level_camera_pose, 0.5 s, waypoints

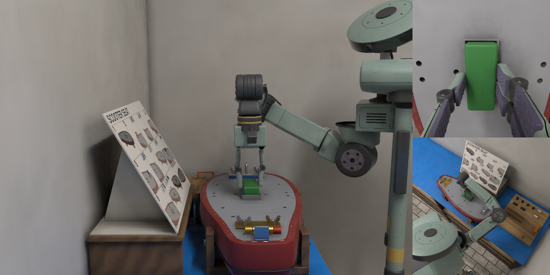R 112 290 1147, 1 100 0, -100 1 3, 40. Base. Camera 451, 0 15 99, 100 2 0
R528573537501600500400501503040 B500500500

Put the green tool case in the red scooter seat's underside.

R528575537501600500400501503028
